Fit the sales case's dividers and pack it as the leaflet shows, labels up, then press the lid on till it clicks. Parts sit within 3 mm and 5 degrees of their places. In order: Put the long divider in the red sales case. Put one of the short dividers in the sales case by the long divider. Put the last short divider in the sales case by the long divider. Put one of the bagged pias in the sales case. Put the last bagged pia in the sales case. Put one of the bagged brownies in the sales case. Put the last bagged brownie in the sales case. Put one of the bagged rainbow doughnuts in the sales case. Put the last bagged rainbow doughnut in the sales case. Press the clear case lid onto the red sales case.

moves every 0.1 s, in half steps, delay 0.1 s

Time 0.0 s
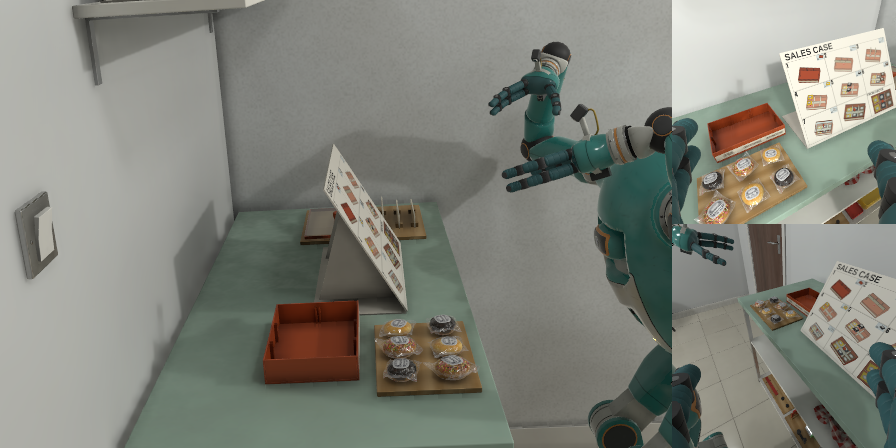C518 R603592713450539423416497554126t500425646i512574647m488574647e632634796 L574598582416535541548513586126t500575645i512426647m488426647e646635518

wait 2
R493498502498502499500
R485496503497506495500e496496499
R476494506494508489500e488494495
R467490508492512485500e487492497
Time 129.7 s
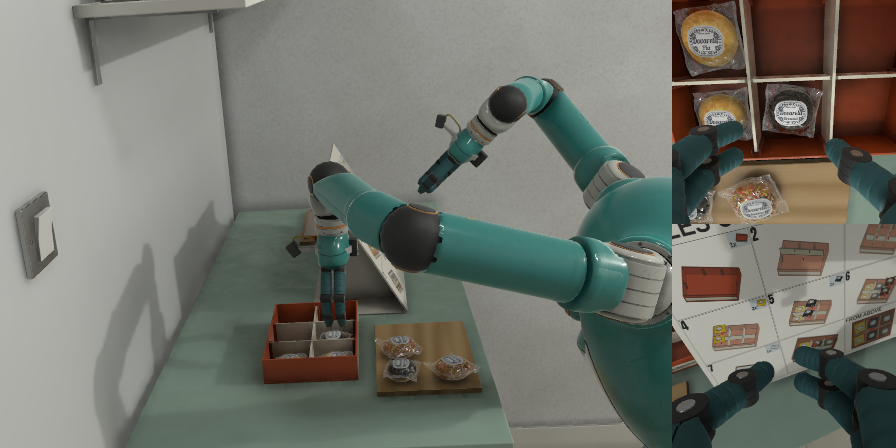C518 R539618654434571524535500594015t500484645i512516647m488515647e612587705 L491655584500600500515500599063t500541646i512461647m488461647e520600514

L521500476500538500500t500501500i500499500m500499500
L521500473500536500500
L521500473500536500500
L519500474497538500500i500499500m500499500
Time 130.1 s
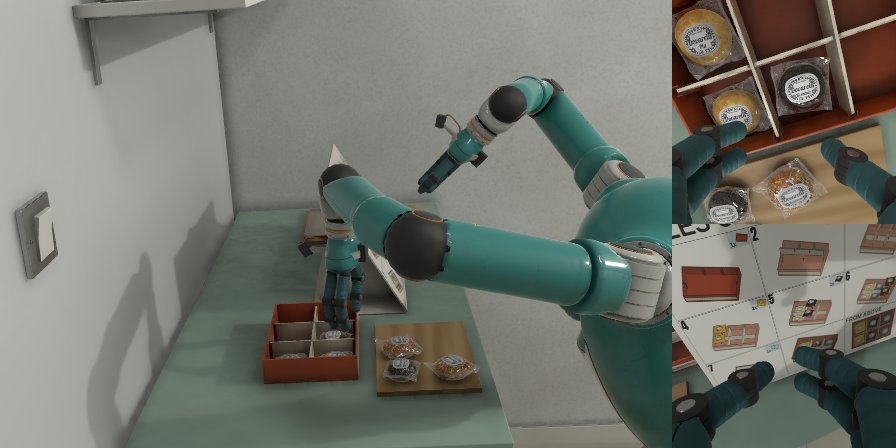C518 R539618654434571524535500594015t500484645i512516647m488515647e612587705 L496655578500600501542499591059t500538645i512463647m488462646e521600507

L519500474497538500500
L521500476500536500500
L522500474500536500500
L521500473500538500500
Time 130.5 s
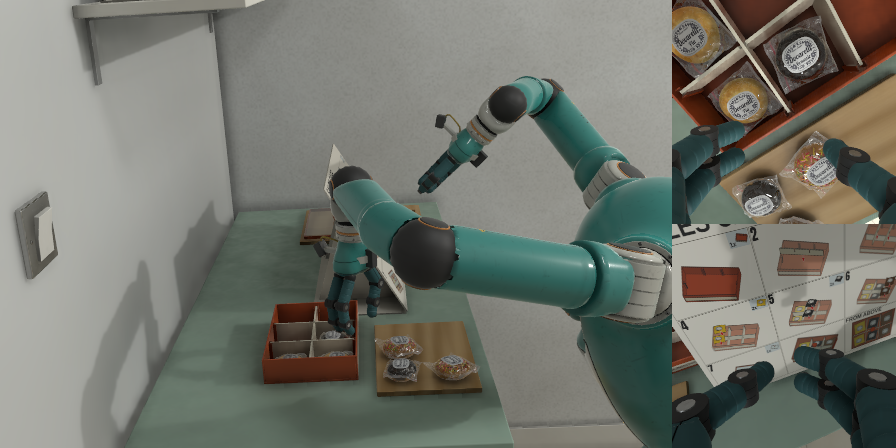C518 R539618654434571524535500594015t500484645i512516647m488515647e612587705 L500655573500600500565500576061t500539645i512462647m488461646e523601501

L519500474500538500500
L519500474500536500500e512494474
L521500476498536499500
L522500474498536499500
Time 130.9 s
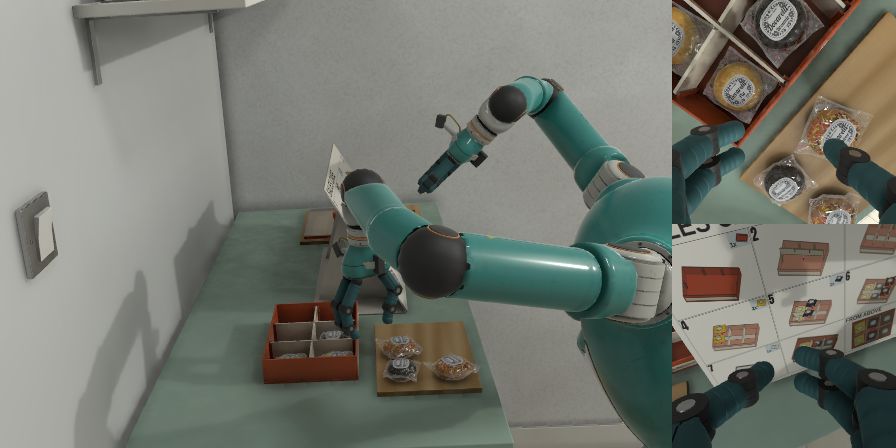C518 R539618654434571524535500594015t500484645i512516647m488515647e612587705 L505655567500600500584500555061t500539645i512462647m488461646e525601495

L521502473500536500500
L519500474500538500500
L521500476500538500500
L522500474500536500500
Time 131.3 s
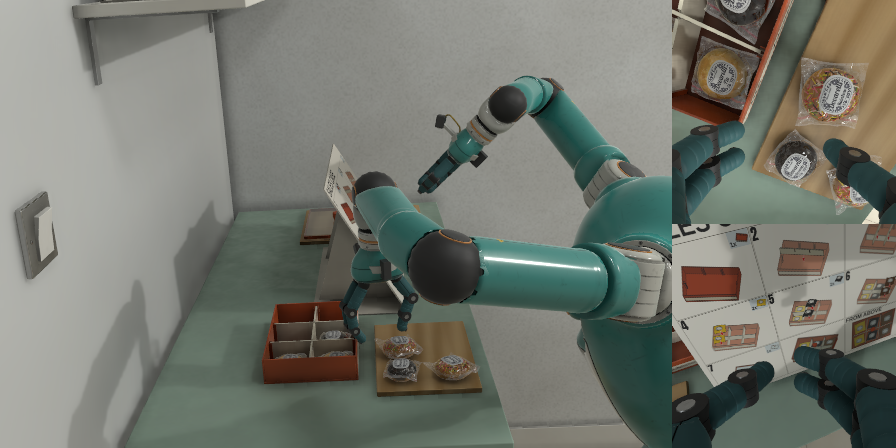C518 R539618654434571524535500594015t500484645i512516647m488515647e612586705 L509655561500600500596500529061t500539645i512462647m488461646e528601489

L521500476500536500500
L517500477498532499500
L514500481498526499500
L512498486500520500500
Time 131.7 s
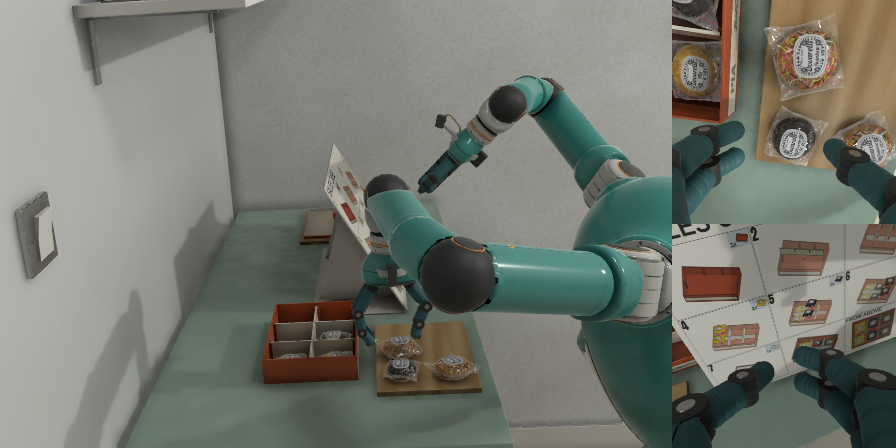C518 R539618654434571524535500594015t500484645i512516647m488515647e612586705 L513655556500600500600500503061t500539645i512462647m488461646e531602483

L507498492500514500500
L503500497
hold
hold
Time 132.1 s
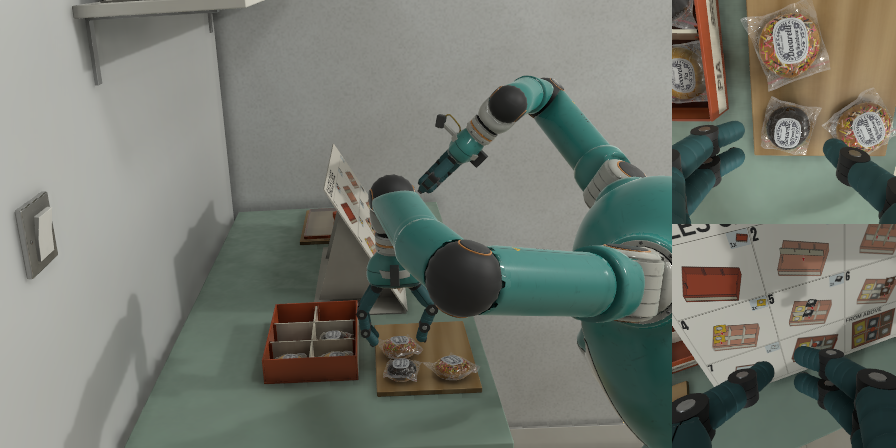C518 R539618654434571524535500594015t500484645i512516647m488515647e612586705 L515655554500600500600500492061t500539645i512462647m488461646e532602481

L500510497500502500500
L501520496
L501534493500504500500
L501542490500506500500e505510488
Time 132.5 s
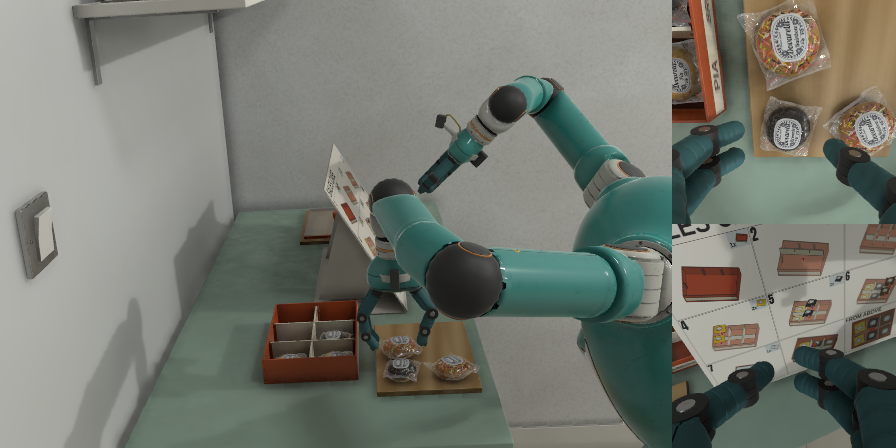C518 R539618654434571524535500594015t500484645i512516647m488515647e612586705 L515657553500600500600500491061t500539645i512462647m488461646e532603481

L501544493e504510490
L500540497502502501500e502510491
L500532500
L500524500
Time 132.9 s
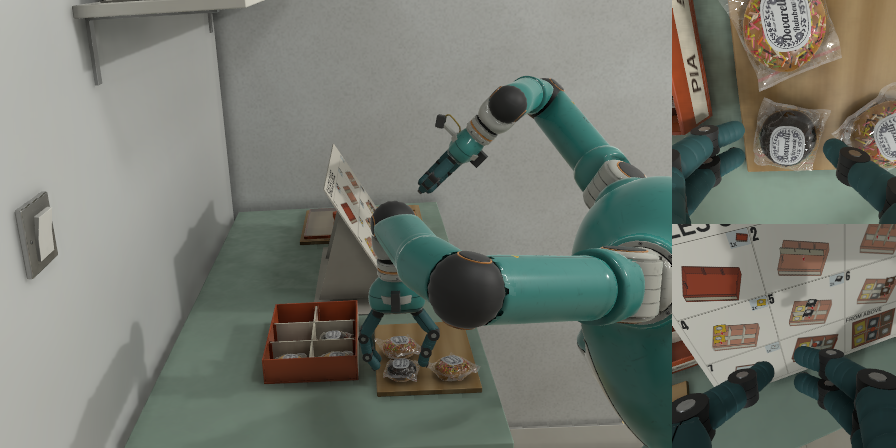C518 R539618654434571524535500594015t500484645i512516647m488515647e612587705 L515666552500600500599500488061t500539645i512462647m488461646e532605479

L500514500
L500504500t500496500i500504500m500504500
L503500500t500497500i500502500m500502500
L506500500t500497500i500503500m500503500
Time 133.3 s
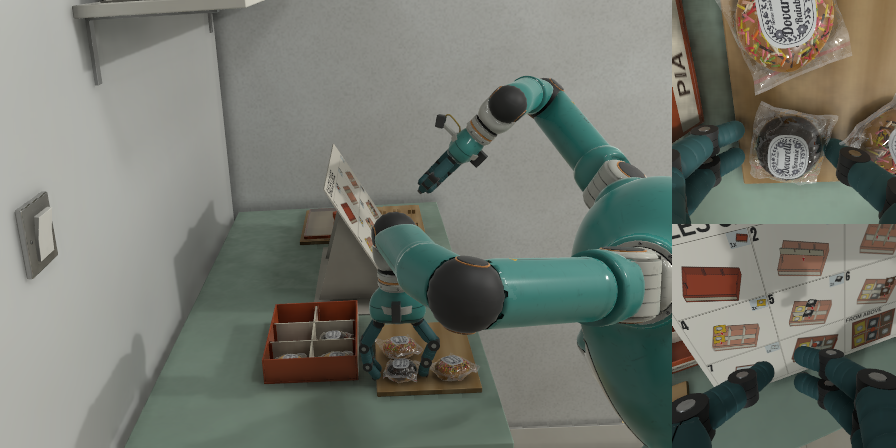C518 R539618654434571524535500594015t500484645i512516647m488515647e612587705 L515669552500600500599500488060t500539646i512462647m488462646e532607479

Lt500490500i500510500m500510500
L503498500t500498500i500502500m500502500
Lt500497500i500502500m500502500
L500500500t500495500i500505500m500505500
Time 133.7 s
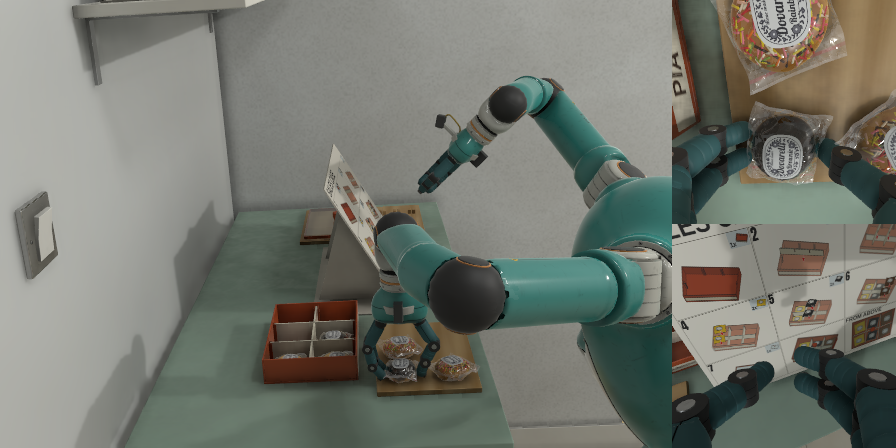C518 R539618654434571524535500594015t500484645i512516647m488515647e612587705 L516669552500600500599500488046t500532646i512469647m488468647e532607479

Lt500495500i500505500m500505500
Lt500495500i500505500m500505500
Lt500499500i500501500m500501500
Lt500497499i500502499m500502499
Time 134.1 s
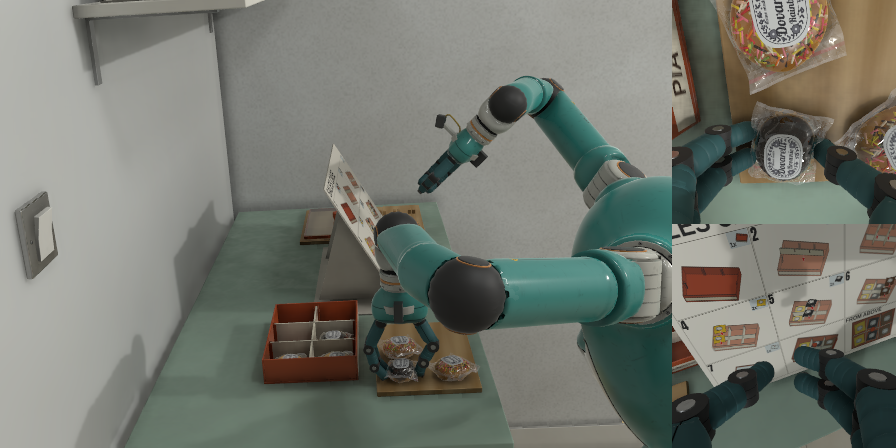C518 R539618654434571524535500594015t500484645i512516647m488515647e612587705 L516669552500600500599500488041t500529646i512472647m488471647e532607479

hold
hold
Li500502500m500502500
Lt500498500
hold
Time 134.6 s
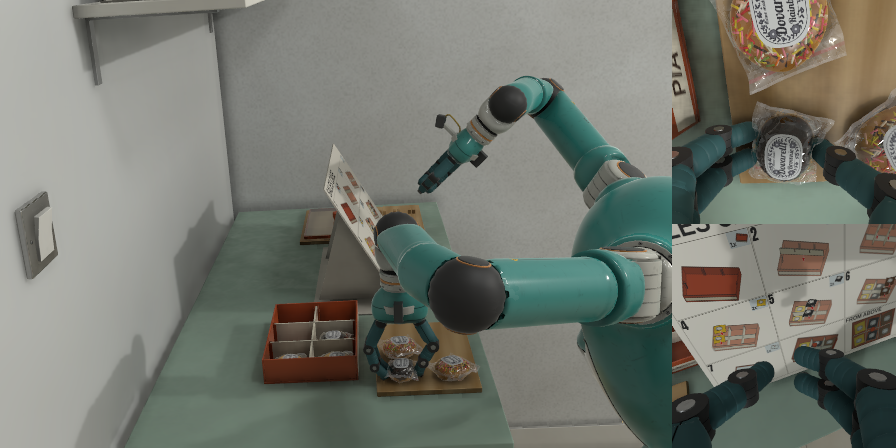C518 R539618654434571524535500594015t500484645i512516647m488515647e612587705 L516669552500600500599500488039t500528645i512472646m488472646e532607479

hold
hold
hold
L500488500
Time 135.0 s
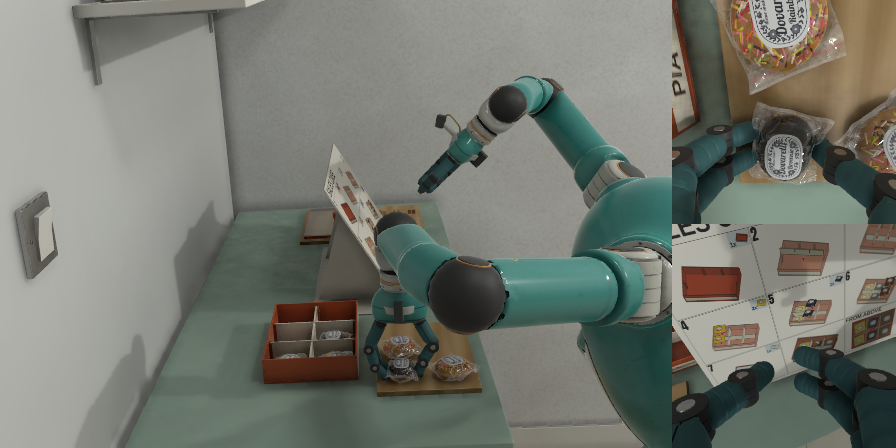C518 R539618654434571524535500594015t500484645i512516647m488515647e612587705 L516669552500600500599500488039t500528646i512473647m488472646e532607479

L500478500
L500466500
L500458500
L495444503
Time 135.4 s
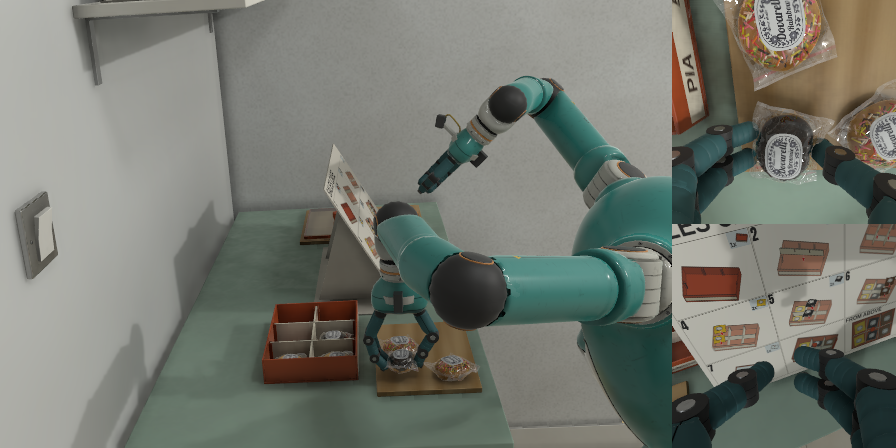C518 R539618654434571524535500594015t500484645i512516647m488515647e612587705 L516664552500600500599500488039t500528646i512473647m488472646e533605479

L484440513
L457458532498498499500e476486543
L431482552498496499500e463494561
L418498561500496500500e457506574
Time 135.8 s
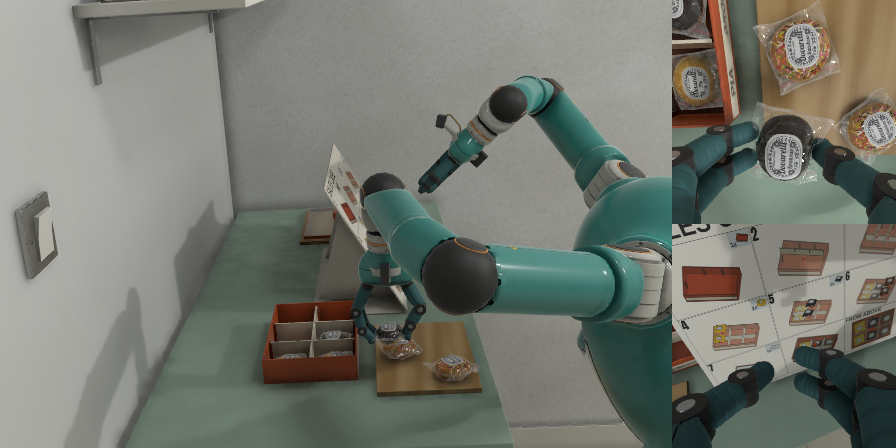C518 R539618654434571524535500594015t500484645i512516647m488515647e612587705 L510654557500600500599500489038t500528646i512473647m488472646e531602483

L414506563500496500500e459508581
L413506565500494500500
L413504565500494503500
L413506565500496503500
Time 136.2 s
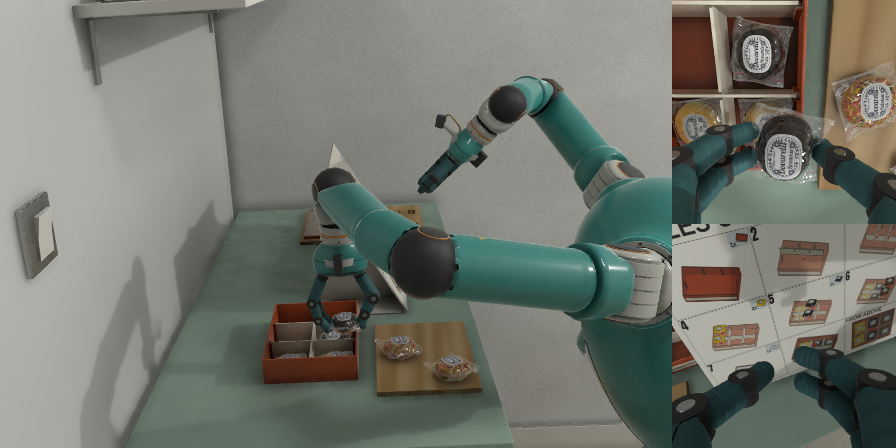C518 R539618654434571524535500594015t500484645i512516647m488515647e612587705 L491655571501600500600499493038t500528646i512473647m488472646e522603500

L414506563500496503500
L423504558500496503500
L435504547500496503500
L453502533
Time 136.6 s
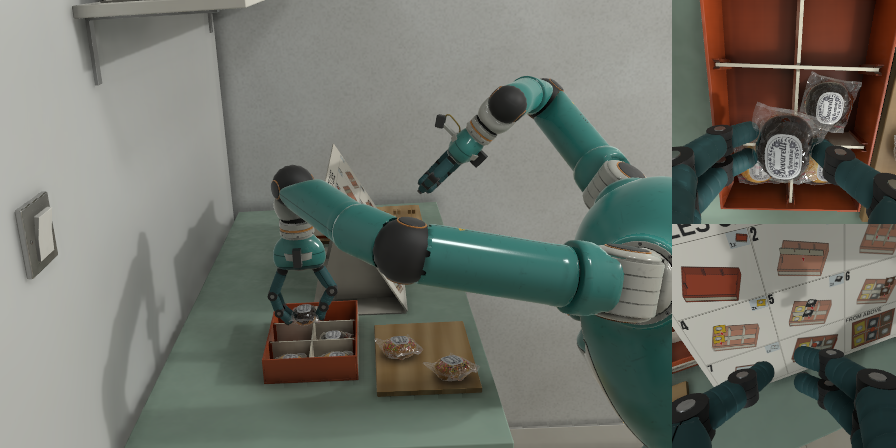C518 R539618654434571524535500594015t500484645i512516647m488515647e612587705 L474656583501600500600499496038t500528646i512473647m488472646e518606521

L470502522
L485500511
hold
hold
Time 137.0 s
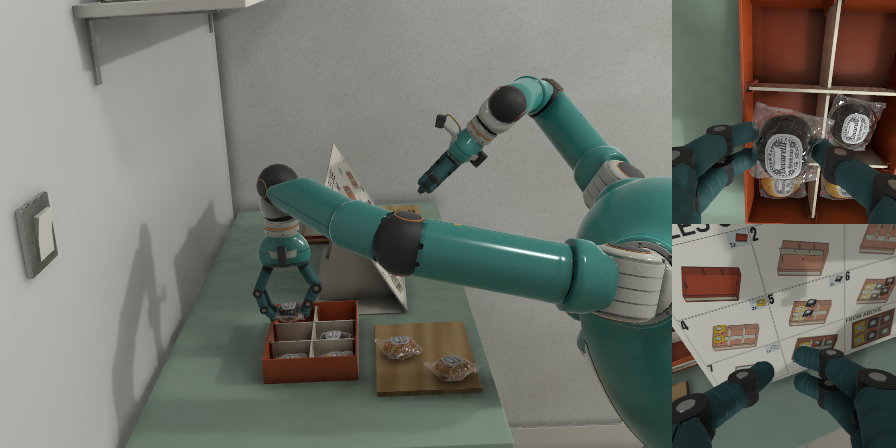C518 R539618654434571524535500594015t500484645i512516647m488515647e612587705 L469656587501600500600499496038t500528646i512473647m488472646e518607532

hold
L501510498502498501500
L501520498
L501524498
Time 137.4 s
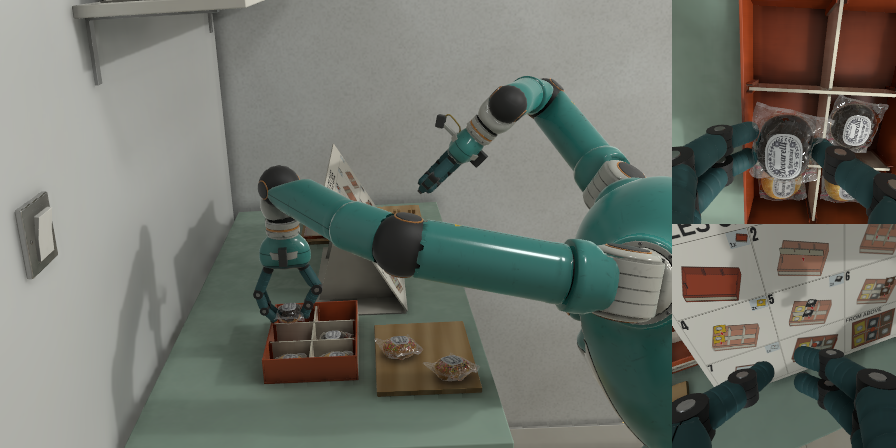C518 R539618654434571524535500594015t500484645i512516647m488515647e612587705 L469658587500600500600500497038t500528646i512473647m488472646e518607531

L501520498500498500500
L503512500
hold
L500498500t500502500i500497500m500497500
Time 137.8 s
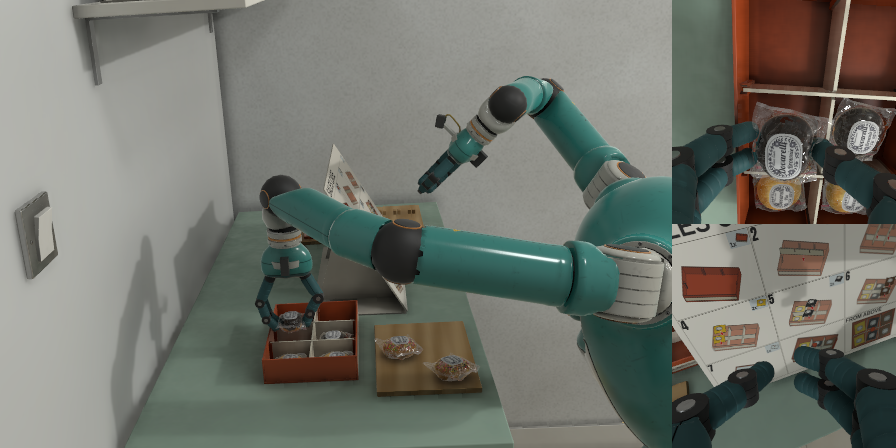C518 R539618654434571524535500594015t500484645i512516647m488515647e612587705 L470661587500600500600500498038t500528646i512473647m488472646e517609530

Lt500511500i500489500m500490500
L500494500t500516500i500484500m500485500
L500492500t500515500i500486500m500486500
Lm500492500
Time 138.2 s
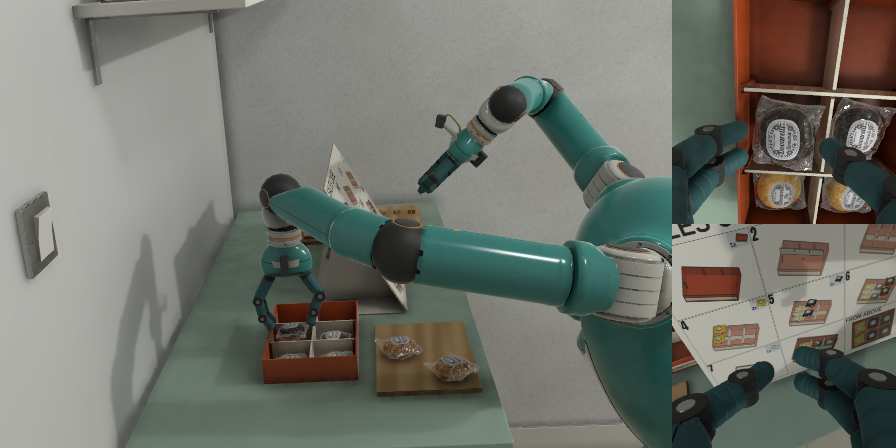C518 R539618654434571524535500594015t500484645i512516647m488515647e612587705 L469660587500600500600500498060t500539646i512462647m488462647e517609530

Lt500504500
Li500499500
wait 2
L500500500500496500500t500508500i500491500m500491500
L500500500500490500500t500517500i500483500m500482500
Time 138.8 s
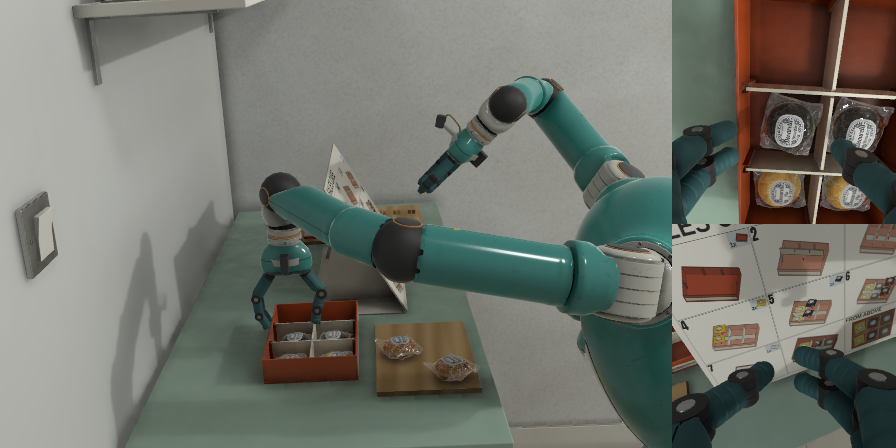C518 R539618654434571524535500594015t500484645i512516647m488515647e612587705 L469660587500600500600500498072t500545646i512456647m488457647e517609530

L500500500500482500500t500518500i500482500m500482500
L500500500500476500500
L500498500500470500500
L500498500500464500500
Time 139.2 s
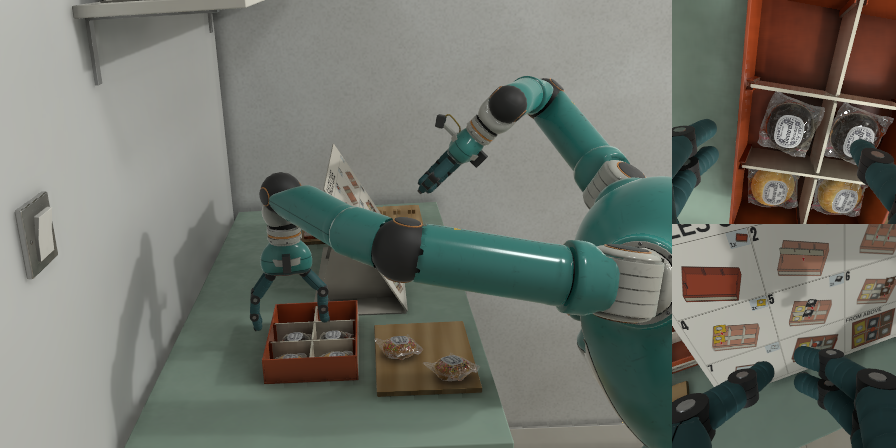C518 R539618654434571524535500594015t500484645i512516647m488515647e612587705 L469660587500600500599500510107t500563646i512439647m488439647e517609530

L500498500500462500500
L500500500500462500500e503492500
L500500500500462500500
L499498502501462498500
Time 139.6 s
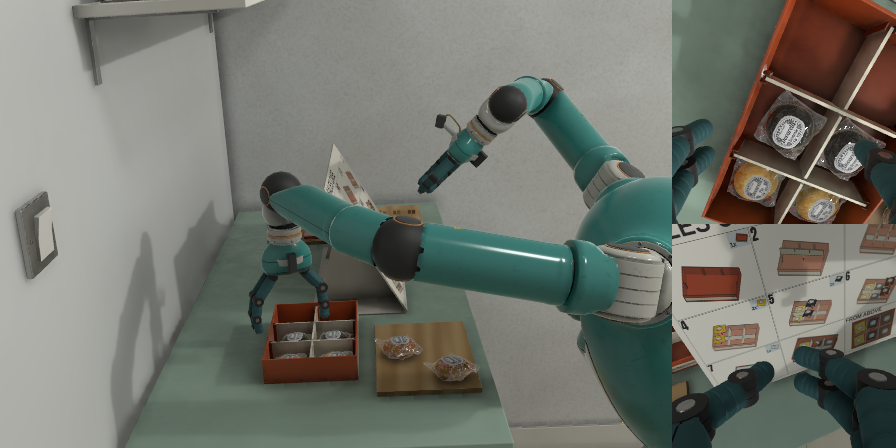C518 R539618654434571524535500594015t500484645i512516647m488515647e612587705 L469660587500600500593500537110t500564646i512437647m488438647e517608530

L499500502501464498500
L502500501500464500500
L502498501500462500500
L500498500500462500500
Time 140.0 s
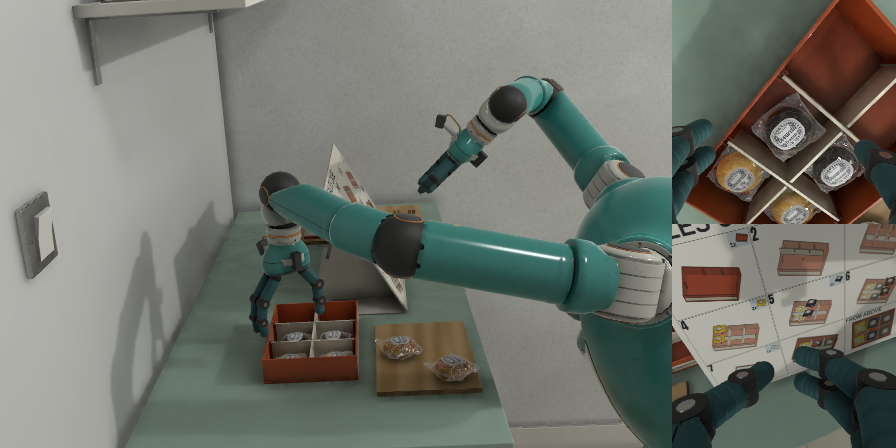C518 R539618654434571524535500594015t500484645i512516647m488515647e612587705 L469660587500600500579500561110t500564646i512437647m488438647e517607530

L504500495499464502500
L508498491496464502500
L510496485493464502500
L513498482490464502500
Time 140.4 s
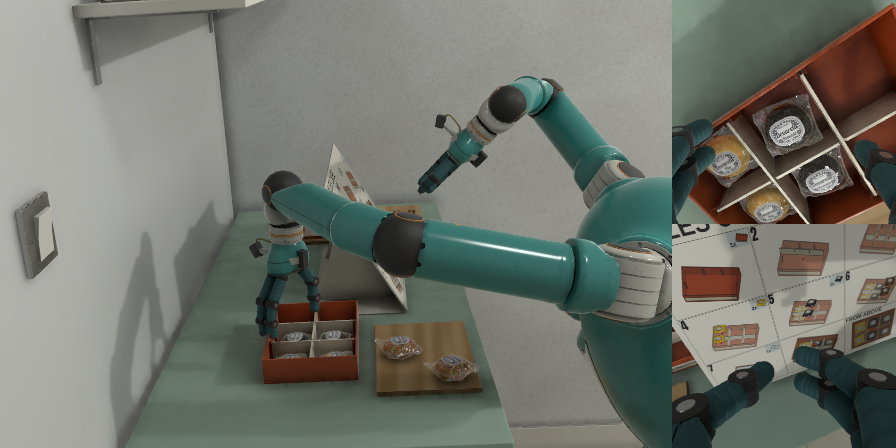C518 R539618654434571524535500594015t500484645i512516647m488515647e612587705 L470659586499600498559502581110t500564646i512437647m488438647e518606529

L514498481489464501500
L517496480489464501500
L517496480490464502500
L515496479490464502500
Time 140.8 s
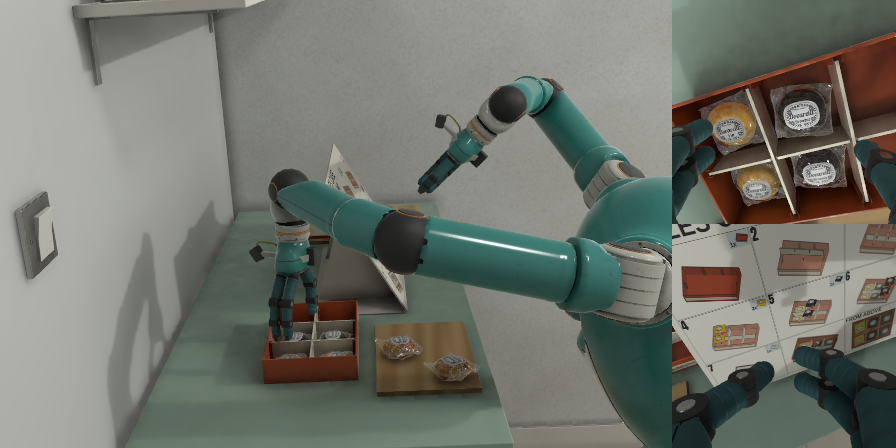C518 R539618654434571524535500594015t500484645i512516647m488515647e612587705 L473658582499600490535509593110t500564646i512437647m488438647e518605528

L514498481490464499500
L516498482490464499500
L514496481490464502500
L514496481490464502500
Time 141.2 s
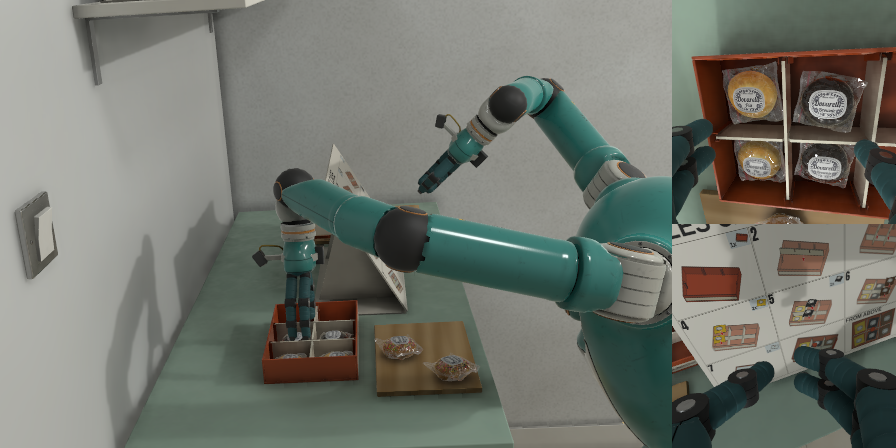C518 R539618654434571524535500594015t500484645i512516647m488515647e612587705 L477658578501599483508517598110t500564646i512437647m488438647e518603526

L514498481490466502500
L514500483490470502500e502488501
L510514488493478499500
L505528494496486499500
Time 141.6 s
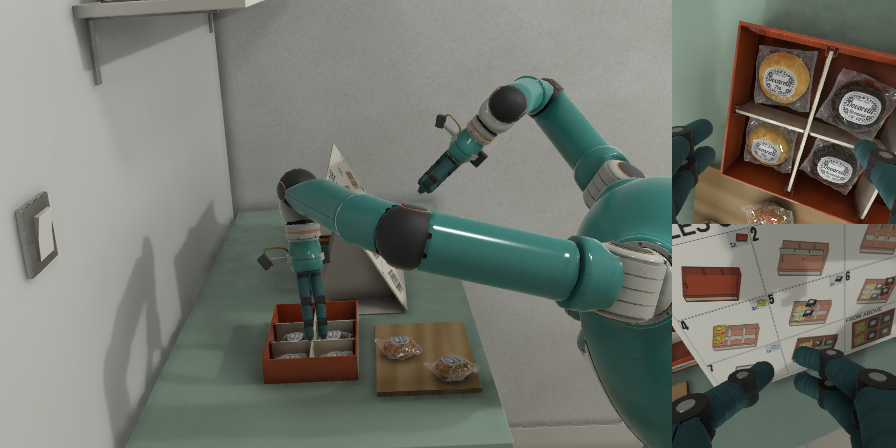C518 R539618654434571524535500594015t500484645i512516647m488515647e612587705 L480657573504597476483524596110t500564646i512437647m488438647e519602525

L503538497
L498534499
L492522501500500500500
L486508501
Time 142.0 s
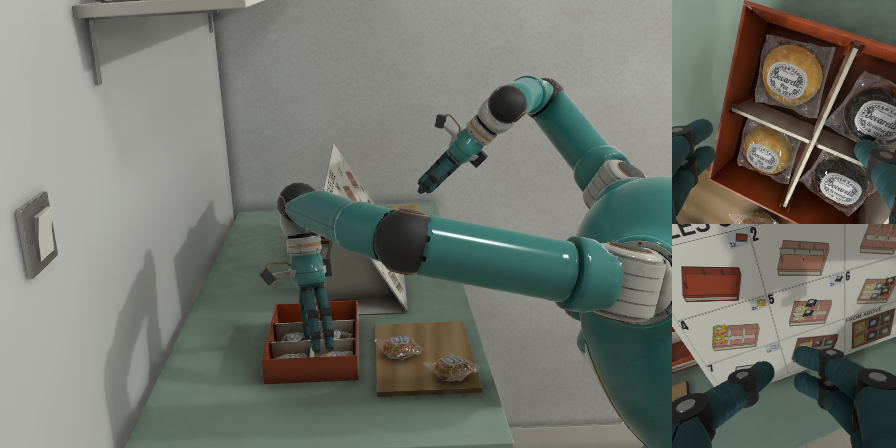C518 R539618654434571524535500594015t500484645i512516647m488515647e612587705 L480664572506597475477526594110t500565646i512437647m488438647e518604525

L487498500
L490488499
L494470500t500499500
L495456506503500503500t500494500i500503500m500504500
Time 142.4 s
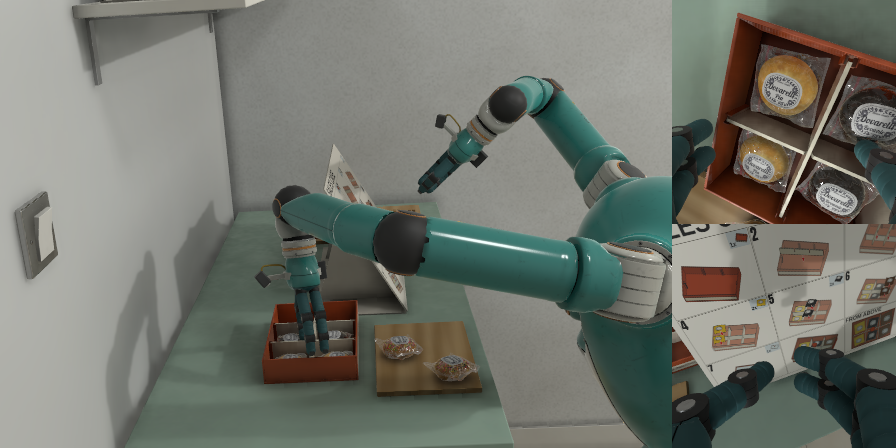C518 R539618654434571524535500594015t500484645i512516647m488515647e612587705 L478663573506597475477526594110t500565646i512437647m488438647e518605526

L485468527515500505500t500487500i500511500m500511500
L472490547524500505500i500511500m500511500
L469506555526500507500i500511500m500511500
L470508550526500507500t500496500i500511500m500510500
